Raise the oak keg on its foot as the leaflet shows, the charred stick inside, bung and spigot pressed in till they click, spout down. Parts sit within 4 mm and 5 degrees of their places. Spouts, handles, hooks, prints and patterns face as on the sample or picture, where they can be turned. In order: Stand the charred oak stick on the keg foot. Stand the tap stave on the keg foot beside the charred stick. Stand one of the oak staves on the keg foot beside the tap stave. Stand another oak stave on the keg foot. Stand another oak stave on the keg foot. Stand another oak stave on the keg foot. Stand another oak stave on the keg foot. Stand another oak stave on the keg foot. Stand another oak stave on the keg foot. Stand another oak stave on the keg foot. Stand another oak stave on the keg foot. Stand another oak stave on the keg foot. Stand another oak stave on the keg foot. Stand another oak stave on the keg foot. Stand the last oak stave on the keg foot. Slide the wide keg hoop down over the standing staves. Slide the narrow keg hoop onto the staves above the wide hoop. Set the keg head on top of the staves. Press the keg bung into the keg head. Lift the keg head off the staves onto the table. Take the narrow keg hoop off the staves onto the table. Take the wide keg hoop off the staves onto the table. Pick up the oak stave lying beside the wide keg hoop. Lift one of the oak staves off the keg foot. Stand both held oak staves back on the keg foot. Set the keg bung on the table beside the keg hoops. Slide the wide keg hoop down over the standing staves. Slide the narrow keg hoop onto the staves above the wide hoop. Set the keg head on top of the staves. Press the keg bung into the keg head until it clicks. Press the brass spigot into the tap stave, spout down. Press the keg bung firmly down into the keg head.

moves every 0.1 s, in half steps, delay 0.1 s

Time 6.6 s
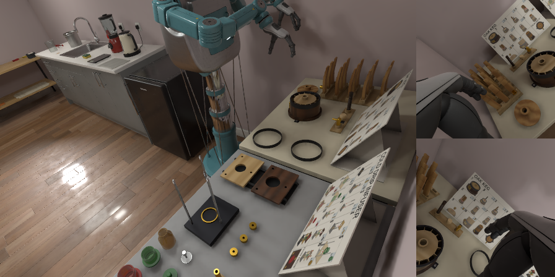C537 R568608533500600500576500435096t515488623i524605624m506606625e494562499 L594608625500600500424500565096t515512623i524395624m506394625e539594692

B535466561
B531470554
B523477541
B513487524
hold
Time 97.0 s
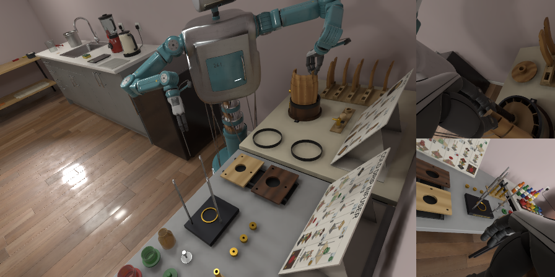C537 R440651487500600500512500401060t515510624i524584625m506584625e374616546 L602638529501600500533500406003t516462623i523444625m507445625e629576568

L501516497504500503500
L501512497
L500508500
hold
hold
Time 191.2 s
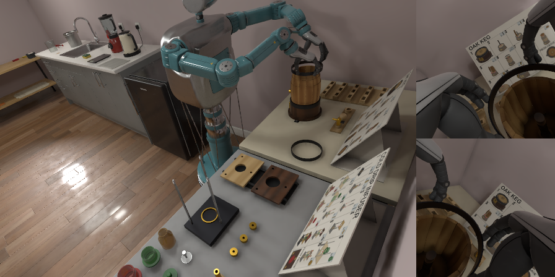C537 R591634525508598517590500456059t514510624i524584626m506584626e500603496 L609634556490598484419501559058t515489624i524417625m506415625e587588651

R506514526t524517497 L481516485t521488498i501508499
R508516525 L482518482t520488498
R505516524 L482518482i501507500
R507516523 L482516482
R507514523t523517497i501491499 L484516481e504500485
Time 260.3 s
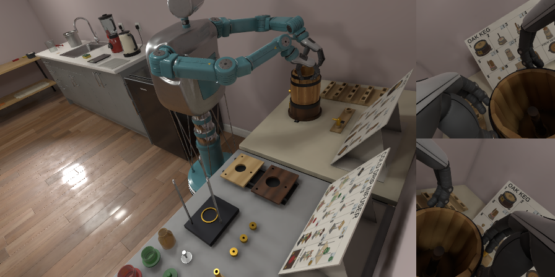C537 R593640527508598518592500460019t508536620i522573624m506567621e499600497 L607640555489598483416500554039t507480624i523424625m506428624e562599643

R503492514t507499502i501491500m500497502e504484503 L490494489498498501500t508499500i501501500m500498501
R503490514502496499500t507496503i501493500e504486503 L490492489t508498500
R501490515502498499500t507495503i501496500m500501502e504486503 L493490490t509497501i501500500
R498492514502502499500t508495502i501498500m500502502e503488501 L496490488498504501500m500499500
R496492515t508494502i501499500m500503501e503488501 Lt509496501
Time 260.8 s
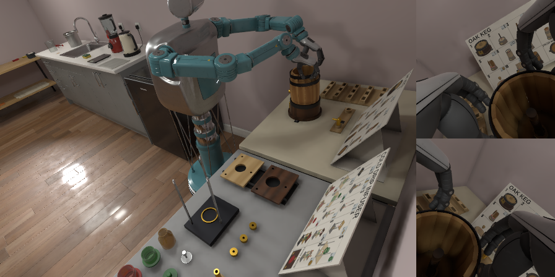C537 R593639527508598518592500461021t507531622i523568625m506566624e500596497 L606639554489598483416500554046t506485624i523424625m506426625e563598643

R496494515502502499500i501500500e504490503 L497492490498504501500
Rt508494501m500502500
hold
Rt508494502
Rt508495502i500501500 Lt510496500
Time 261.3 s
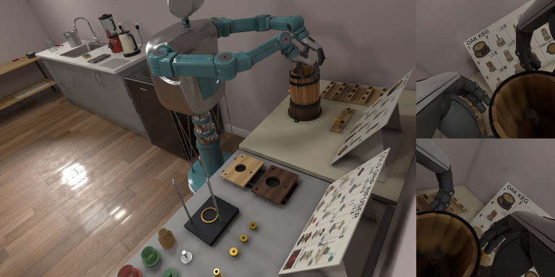C537 R593638527508598518591500459026t507527623i524569625m506568625e500595496 L607639554489598484417500556046t506485624i524424625m506425625e563598643

Rt508495502m500501501 Lm500499500
R500502513t508491502i500505500m500506501 L498500492t509500501i500497500m500496500
R500506509t508484502i500512501m500514501e504494503 L500504491t509505501i500492500m500491500
R499510507t509480501i500516500m500517500e503496501 L501506493t509508501i500490500m500489500
R498510505t510481501m500514500e502496499 L498508496498500501500t511507501i500492500m500491500
R496508506503500501500t511484500i500507499m500507499 L497508499t512506501
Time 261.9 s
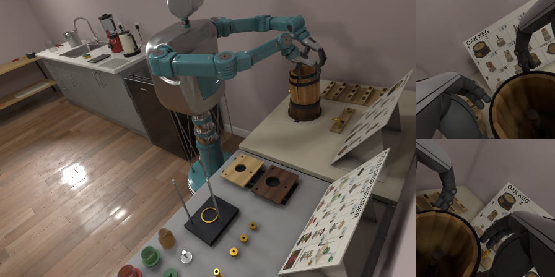C537 R593640527508598518592500460059t508511624i524585626m506585626e500594496 L608640554489598483417500556062t506492624i524414625m506415625e563599642

R496504506t512489500 L496506500t514504501
R496504504t512493500 L496504502t514503500
R494502501t512497500 L497502504t514502500
R496500496t510500500 L500500504t513500500
R495500494t509502500 L504498507
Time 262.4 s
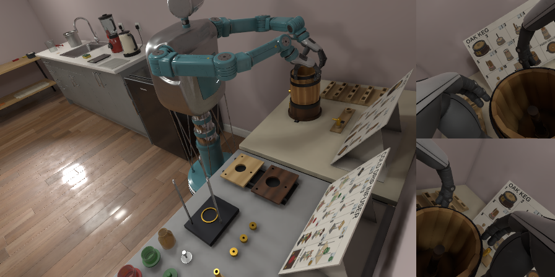C537 R592641526508598519592500460072t516501624i524587625m506587625e499595494 L608641555488598483417500556068t516496624i524413625m506413625e562599644

R491498491t507503500 L504498512t509499500
R489498487t504504500 L505498515t505498500
Rt495504501 L505498511t497498500
R498500496t493503501 Lt493498500
L501500502t492499500
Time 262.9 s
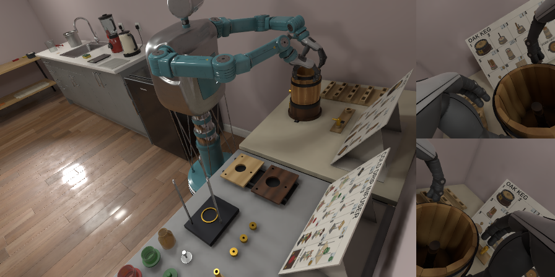C537 R590640524508598519592500460067t517505625i524587625m506587625e498595491 L609640558488598483417500556066t519494624i524413625m506413625e562599645

Rt497501500
Lt497495500i497503500m498503500
hold
hold
hold
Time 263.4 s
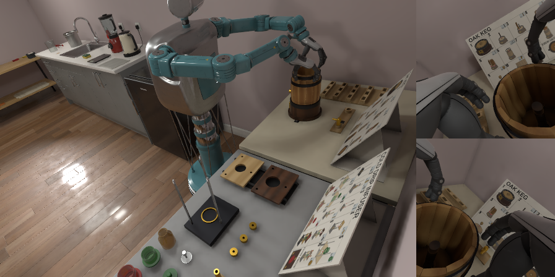C537 R590640524508598519592500460066t516506624i524587625m506587625e498595491 L609640558488598483417500556059t515489624i521416625m504415625e562599645

hold
hold
hold
hold
hold
hold
Rt500505500i497497500m498497500
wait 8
R504500507 L496500493
R506502513 L493502486
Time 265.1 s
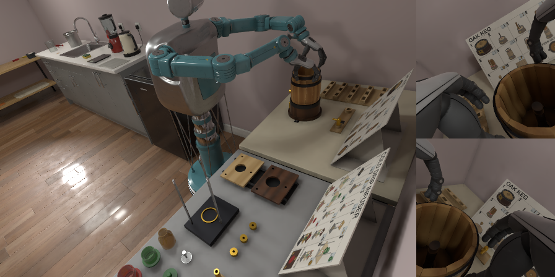C537 R590640524508598519592500460059t516511624i521584625m504584625e498595492 L609640558488598483417500556059t515489624i521416625m504415625e562599645

R508502516 L492502484
R507500514 L491502487
R504500513 L489500487
R504500513 L490500489t502500501
R504498513t505501500i501499500 L492498488t506500501i501500500
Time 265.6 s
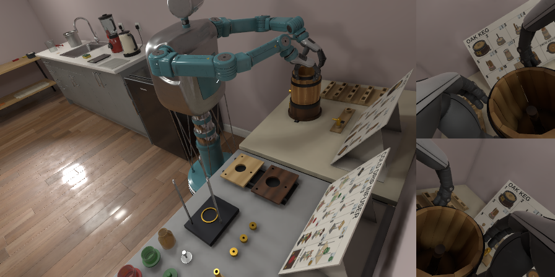C537 R592641527508598519592500460060t512510624i520585625m504584625e499595495 L607641555489598483417500556059t511490624i520415625m504415625e562599643

R504498512502498499500t509502500 L493498490500498500500t510499501i502501500
R504496509502496499500t513504500i502498500 L491498491498496501500t515497501i503502500
R504494509502496499500t517507500i503498501e502488504 L491496491498496501500t519494500i503504500
R504492512t521509500i503497501e504482504 L492494493t522491499
R502490513t524512499i502497501e504482503 L493492490t524488498i501505500
